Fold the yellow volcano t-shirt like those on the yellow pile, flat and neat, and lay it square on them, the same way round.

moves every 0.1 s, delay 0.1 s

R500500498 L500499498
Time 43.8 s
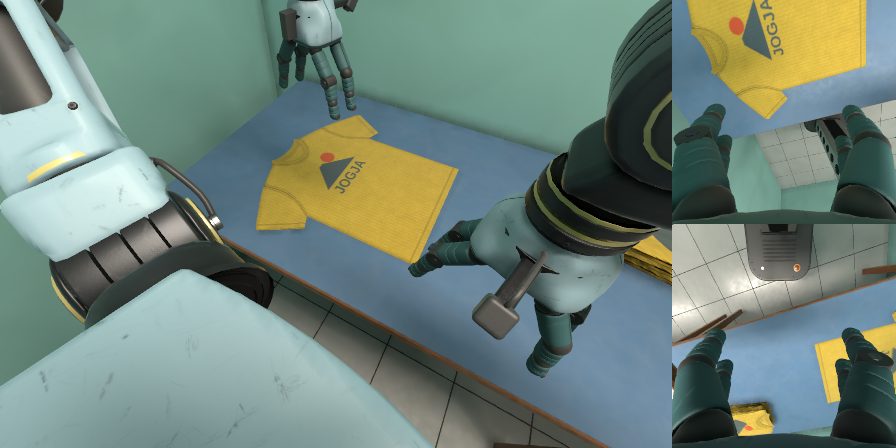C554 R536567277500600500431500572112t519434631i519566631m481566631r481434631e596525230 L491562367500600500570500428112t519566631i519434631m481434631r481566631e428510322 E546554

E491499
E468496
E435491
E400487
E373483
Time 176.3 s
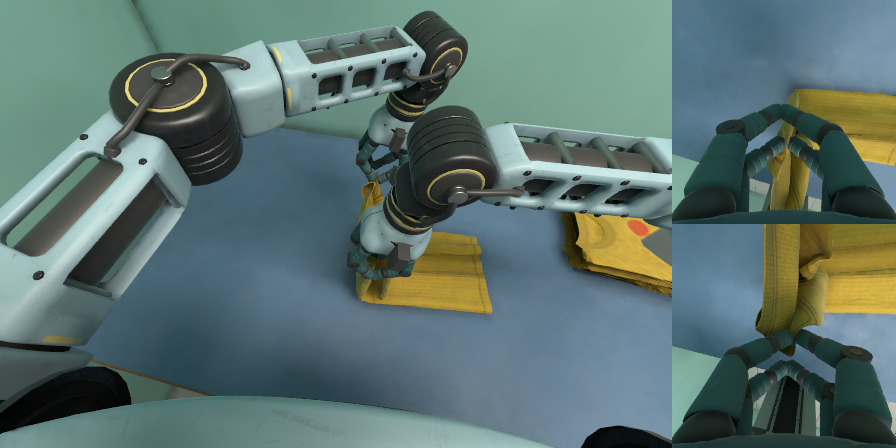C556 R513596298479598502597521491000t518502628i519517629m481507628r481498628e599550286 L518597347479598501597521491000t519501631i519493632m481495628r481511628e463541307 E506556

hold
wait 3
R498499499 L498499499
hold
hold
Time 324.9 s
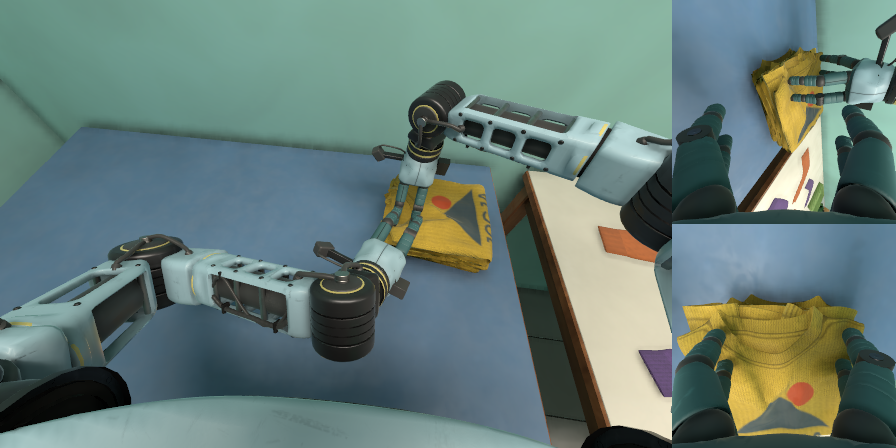C556 R539621349500600500525500597112t519434631i519566631m481566631r481434631e589553292 L523605308539563567532422554112t518566631i519434631m481434631r481566631e432594292 E506556

R500506499
R499506499
R499505499
R500505499
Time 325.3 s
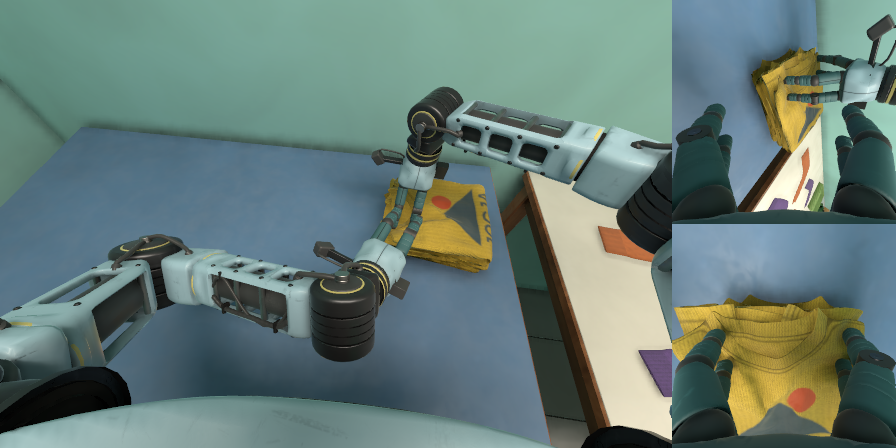C556 R539623349500600500525500597112t519434631i519566631m481566631r481434631e589554292 L523605308539563567532422554112t518566631i519434631m481434631r481566631e432594292 E506556

R500504499
R500503499
hold
hold
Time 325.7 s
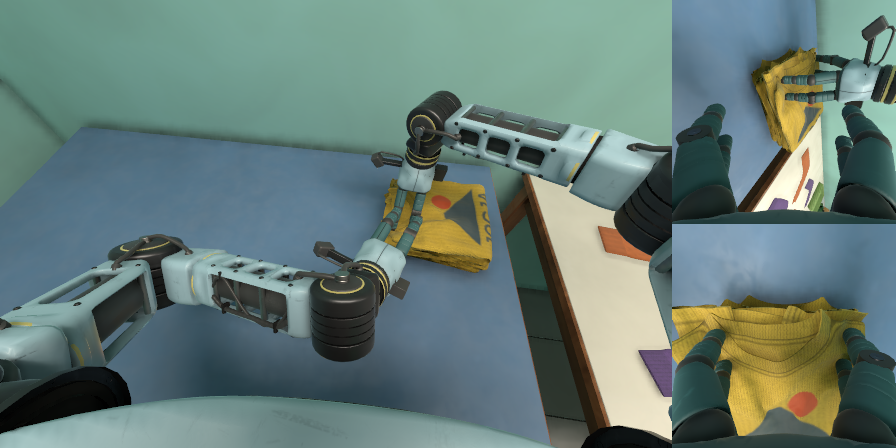C556 R539625349500600500525500597112t519434631i519566631m481566631r481433631e589554293 L523605308539563567532422554112t518566631i519434631m481434631r481566631e432594293 E506556

Ri500499501
Rr500501500
hold
R500500499
R500498499r500502501
R500495499
R500493499
R500491499
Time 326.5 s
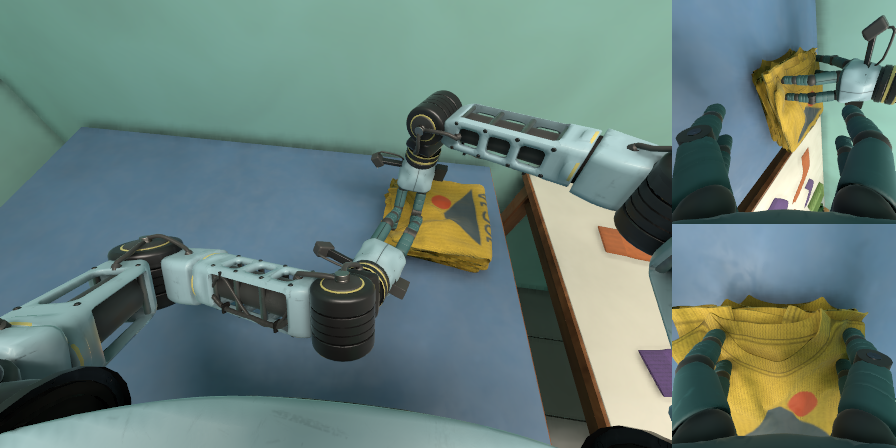C556 R539624349500600500525500597112t519434631i519566631m481566631r481434631e589554292 L523605308539563567532422554112t518566631i519434631m481434631r481566631e432594292 E506556

R500490499
R499488499
R499488499r500499500
R499487499
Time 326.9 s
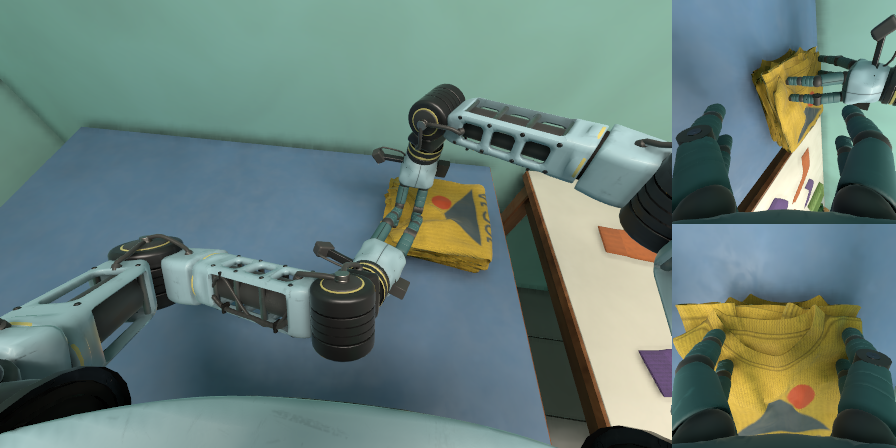C556 R539621349500600500525500597112t519434631i519566632m481566631r481435631e589552292 L523605308539563567532422554112t518566631i519434631m481434631r481566631e432594292 E506556

R500486499
R502485498
R504484498
R509484496
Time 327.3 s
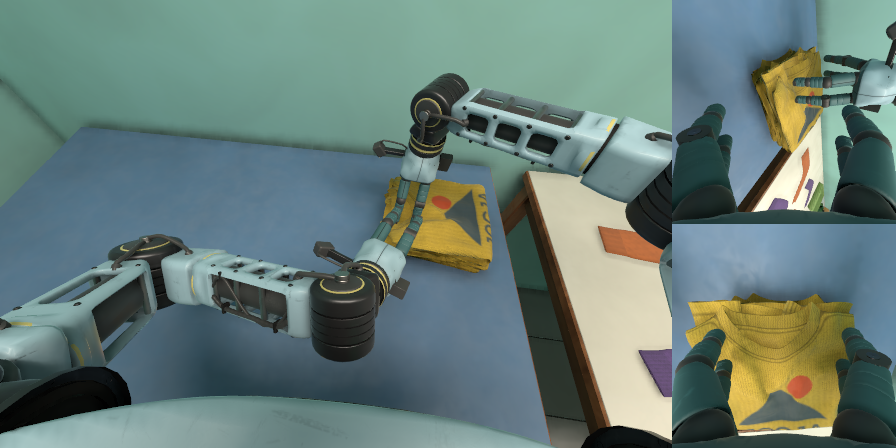C556 R539616349500600500525500597112t519434631i519566632m481566631r481433631e590550292 L523605308540563567532422554112t518566631i519434631m481434631r481566631e432594292 E506556

R514485495
R517488494
R519492493
R520496493
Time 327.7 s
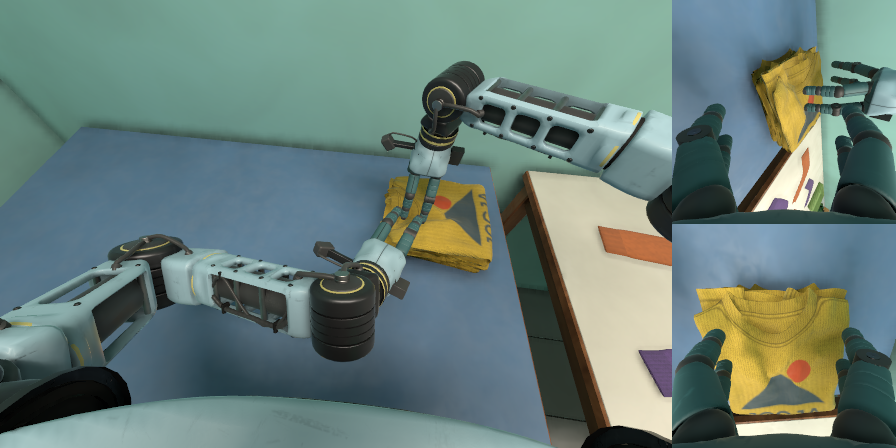C556 R544612348500600500525500597112t519434631i519566632m481566631r481433631e595549289 L523605308540563567532422554112t518566631i519434631m481434631r481566631e432594292 E506556

R521498493
R522499493
R522500492
R522500492
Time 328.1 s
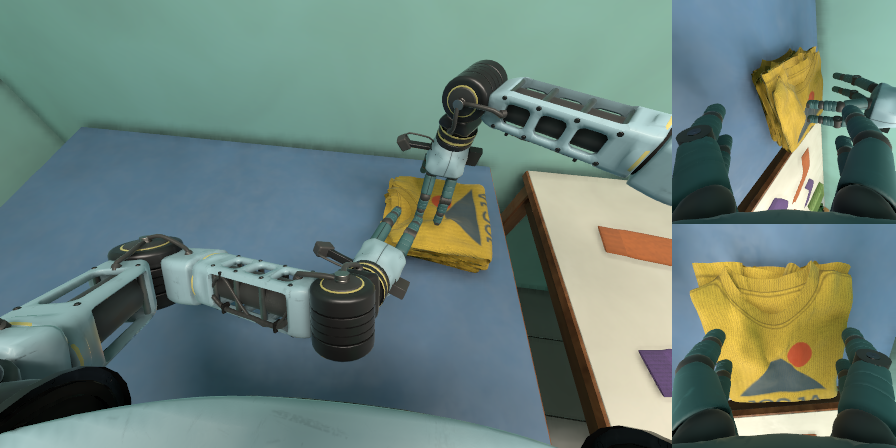C556 R550611346500600500525500597112t519434631i519566632m481566631r481433631e598548287 L523605308540563567532422554112t518566631i519434631m481434631r481566631e432594292 E506556

R522500493
R521499493
R520499493
R518499494
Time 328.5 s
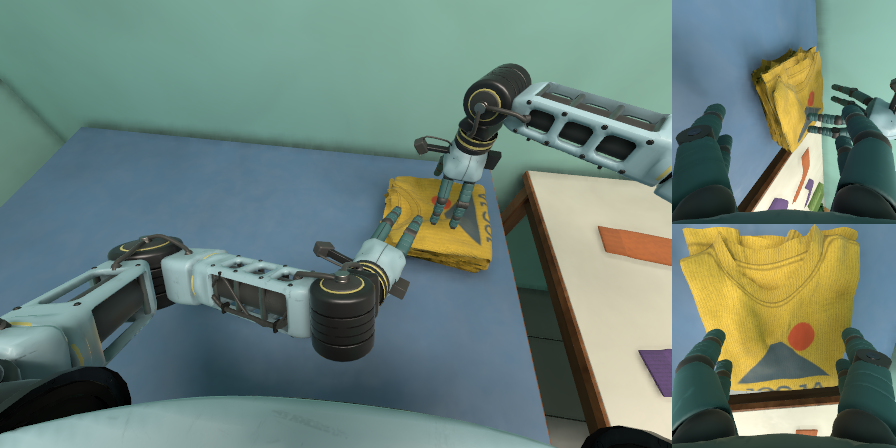C556 R558611344500600500525500597112t519434631i519566632m481566631r481433631e605548282 L523605308540563567532422554112t518566631i519434631m481434631r481566631e432594292 E506556

R517499494
R515499495
R513500495
R509500496
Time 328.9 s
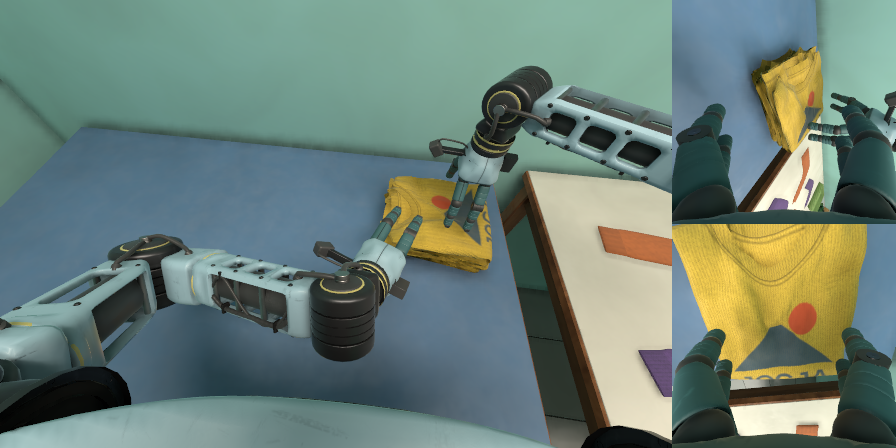C556 R564611342500600500525500597112t519434631i519566632m481566631r481433631e608548279 L523605308539563567532422554112t518566631i519434631m481434631r481566631e432594292 E506556

hold
hold
hold
hold
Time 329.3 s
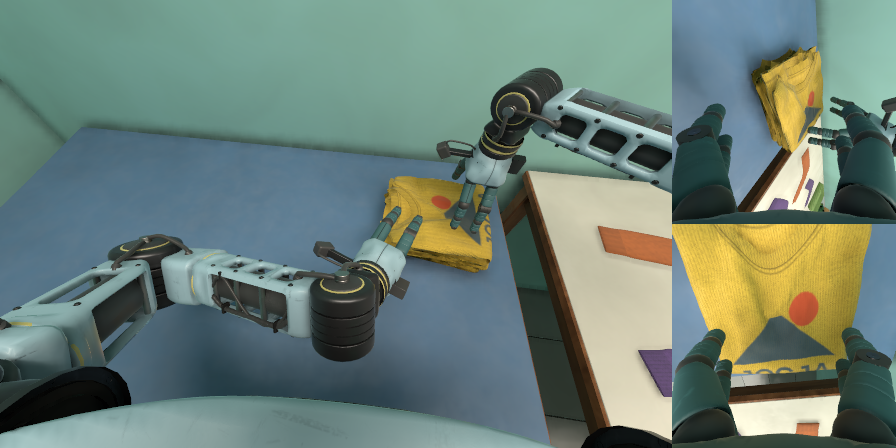C556 R566612341500600500525500597112t519434631i519566632m481566631r481433631e608549278 L523605308539563567532422554112t518566631i519434631m481434631r481566631e432594292 E506556

R499501499
R499503499
R499505499
R499507499
R499509499
